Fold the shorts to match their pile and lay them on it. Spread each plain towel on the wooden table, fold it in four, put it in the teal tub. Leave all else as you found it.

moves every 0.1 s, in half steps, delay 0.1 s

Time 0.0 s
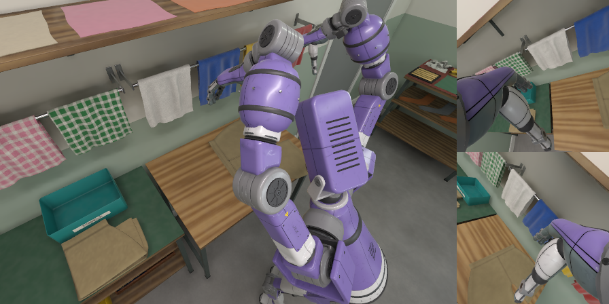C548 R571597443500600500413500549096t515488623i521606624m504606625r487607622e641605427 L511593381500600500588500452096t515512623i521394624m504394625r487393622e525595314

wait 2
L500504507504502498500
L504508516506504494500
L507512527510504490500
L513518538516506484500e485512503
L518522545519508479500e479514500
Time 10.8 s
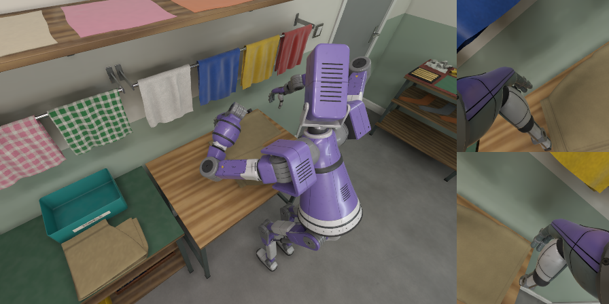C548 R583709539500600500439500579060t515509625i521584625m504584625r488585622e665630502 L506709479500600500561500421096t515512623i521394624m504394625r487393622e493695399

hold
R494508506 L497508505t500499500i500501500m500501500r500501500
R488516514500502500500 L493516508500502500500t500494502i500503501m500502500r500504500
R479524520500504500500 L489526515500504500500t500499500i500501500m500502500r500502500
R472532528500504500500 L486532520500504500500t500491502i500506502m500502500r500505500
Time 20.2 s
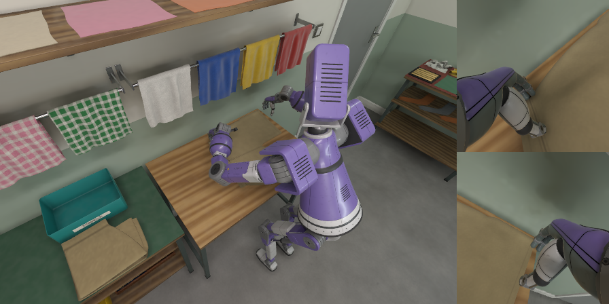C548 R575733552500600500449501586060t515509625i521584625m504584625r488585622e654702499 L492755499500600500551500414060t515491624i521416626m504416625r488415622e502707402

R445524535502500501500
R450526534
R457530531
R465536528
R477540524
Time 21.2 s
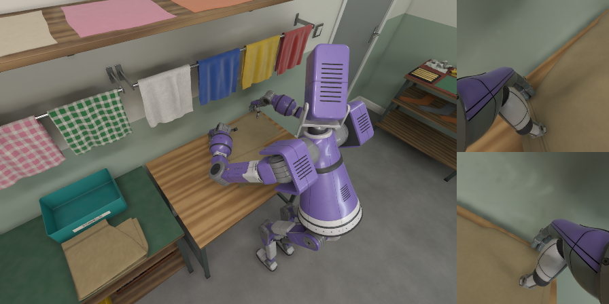C548 R557752566500600500449500586060t515509625i521584625m504584625r488585622e629705500 L492755499500600500551500414060t515491624i521416626m504416625r488415622e502707402

hold
R500500500
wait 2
R502502501 L500504500
R500506500 L500506500
R500508500 L500506500
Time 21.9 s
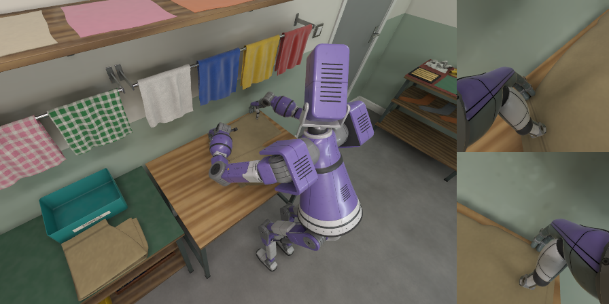C548 R556754567500600500449500586060t515509625i521584625m504584625r488585622e628705499 L492755499500600500551500414060t515491624i521416626m504416625r488415622e502707402

R500506500 L500506500
R500506500 L500508500
R500506500 L500508500
R500508500 L500510500
R500510500t500502500i500498500m500498500r500497500 Lt500497500i500502500m500502500r500503500
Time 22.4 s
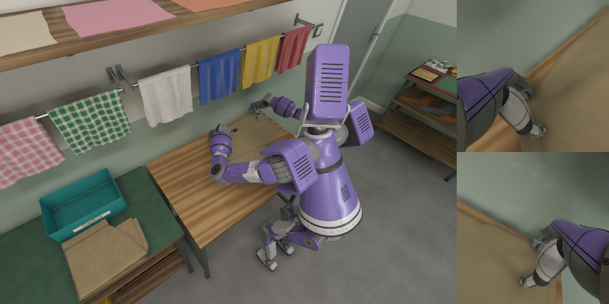C548 R556756567500600500449500586060t515509625i521584625m504584625r488585622e628705499 L492756499500600500551500414060t515491624i521416626m504416625r488415622e502707402

R501510498t500507500i500496500r500494500 L502510497t501489500i500505500r500506500
R502508497t501522497i500488499m500494499 L502508497t501477497i500511499m500506499
R504508498t503537492i500480497m500489498r500496500 L500508496t503464493i500518498m500510499r500504500
R504508498t504540488i500478495m500486497r500494500 L500508496t504461488i500522495m500513497r500505500
R504508498t502525491i500483496m500487498r500490500 L500508496t502476492m500512498r500509500
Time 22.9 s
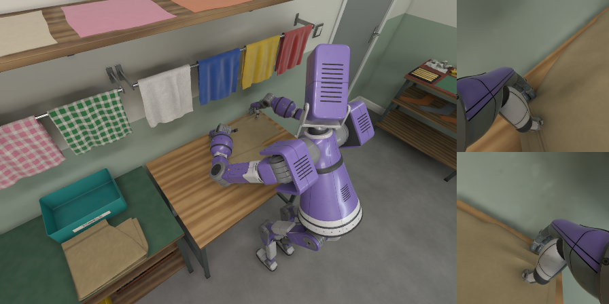C548 R557756566500600500449500586032t516528622i521572624m504577624r488579622e628706499 L493756498500600500551500414032t516472622i521426625m504423624r488421622e503708402

Rt500508498i500491499m500492500r500490500 L501506494t500492498i500509498m500508499r500509500
R505504496t499498502i500497500m500498501r500496500 L501504494t499504503i499502501m500502501r500505500
R505506496t498487505i500504502m500503502r500501500 L501506494t498516506i500496502m500498502r499500500
R505508496t498479505i500509502m500506502r500503500 L501508494t498523506i500492502m500495502r500498500
R505506496t498483504i500507502m500503502r499500500 L501508494t498519505i500494502m500498502r500501500
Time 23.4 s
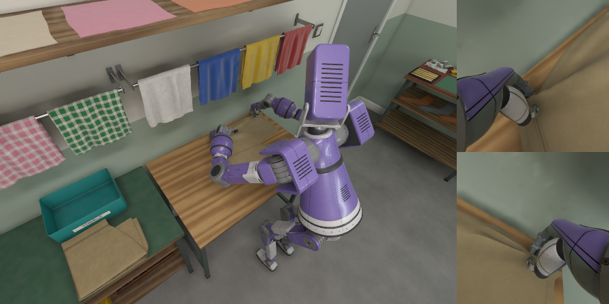C548 R557756565499600501449499586009t517540620i521563623m504566623r488570622e629706498 L493757497500600501551501414009t517458620i521436624m504433624r488430622e502708400

R505508496t498487503i500506502m500502502r500499500 L501508494t499514503i500495502r500501500
R502510497t499496502i500500501m500499501r500497500 L501510494t499506502i500500501m500502500r500503500
R503510495t500504500i500498500m500499500r500494500 L501512494t500497500i500502499r500506500
Rt501518495i500490497m500495498 L501510494t502483496i500510497m500505498
R505512496t503530488i500482494m500491496r500496500 L502510492t503471489i499517495m500509497
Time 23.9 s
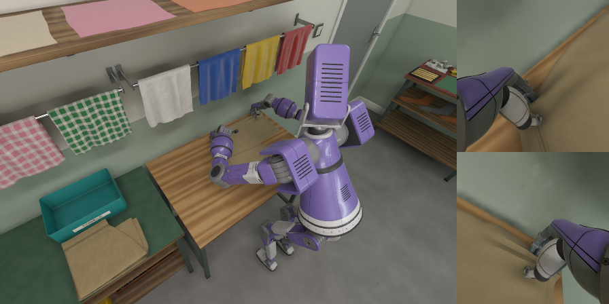C548 R558756565500600501449499586026t515528624i521569626m504569625r488568622e630707498 L494756497500600501551501414026t515472624i521432625m504431625r487432622e502708400

R505510496t504532485i499481493m500490496r500498500 L502508497t504468485i499519493m500510496r500502500
R505506496t503523489i499485495m500493498r500498500 L500506496t503478489i499515495m500508498r500503500
R505506496t503522489i499484495m500494499r500497500 L501506494t503479489m500507498r500503500
R505508496t503523488i500483494m500493498r500497500 Lt503479489i500517494m500507498r500503500
Rt503524488i500481494m500492498r500496500 L501508494t503478488i500518493m501508497r500503500
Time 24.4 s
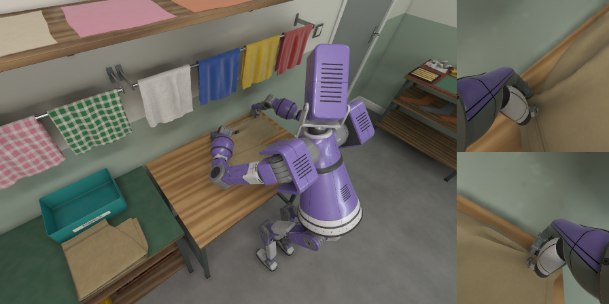C548 R558756564499600501449499586004t516543620i520562624m504562623r487563622e632708498 L495756495500600501551501414002t516455620i520439624m504438623r487438622e502709399

R505510496498500499500t504525487i500481493m500491497 L501510494t504477488i500519493m501509497r500503500
R506510494i499481493r500497500 L501510494
R504510493t503526486i499480492m501490497r500497500 L502510492r500502500
R503510495 L502510492t503476487i500520493m500509497r500502500
hold
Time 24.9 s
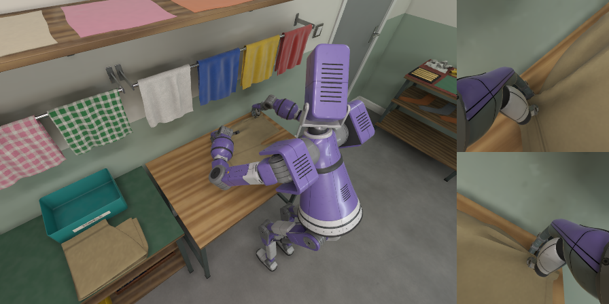C548 R559756563499600501449499586002t516544621i521561624m504561624r487559622e633708497 L495756495500600501551501414001t516455620i520439624m504439624r487441622e502709398

Ri498479492r500498500 Li500521492m500510496
Rm500490496 Lt503475486r500502500
Rt503527485 L502510497t503474486i498521492
Lm501510496
R504512498m501490496
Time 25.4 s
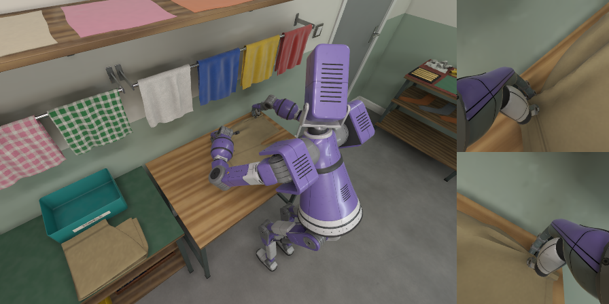C548 R559756563499600501449499586002t516543621i520561625m504560624r487557622e633708497 L495756494500600501551501414001t517455621i521439625m504440624r487443622e502709397

Ri500479491 Lt504474485i502522491m501510496r500501499
L498510496
Lt503473485i501523491r500501500
Lr500501500
L503510499t500472485i494521491m500510496
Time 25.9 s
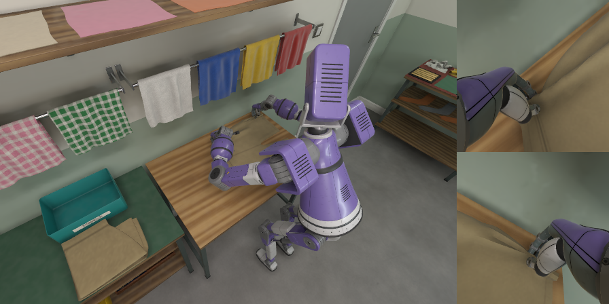C548 R559756563499600501449499586002t517543621i522560625m504560624r487556622e633708497 L495756494499600501551501414000t520456621i526440625m505441624r487444622e502709397

Lt500471484m500511496r500502500
R502510497
R503502495t503528485 L501504498i492521491
R504492493 L502498497r500501500
R504476493498498499500r500499500 L503490495498498499500t502471484m501511495
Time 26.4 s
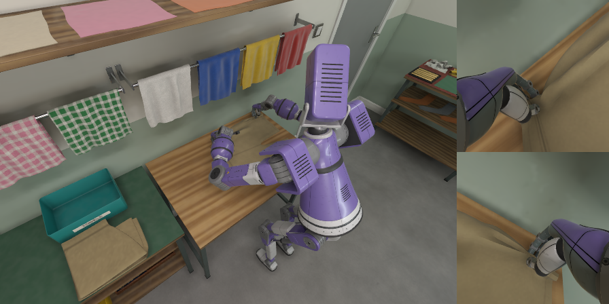C548 R559756562499600501449499586002t517543621i522560625m504560624r487556622e633708497 L495756494500600501551501414000t518455621i529442625m504441625r487446622e502709397

R504460493t503528484i498478491m500489495 L504480493m500512495r500501500
R507452492498498499500r500499500 L504472493498498499500r500501500
R508450491498496499500m501489496 L504470493498496499500t502470483r500502500
R509448489498496499500t503529484r500499500 L505470491m501512495
R508450486 L505470491500498500500
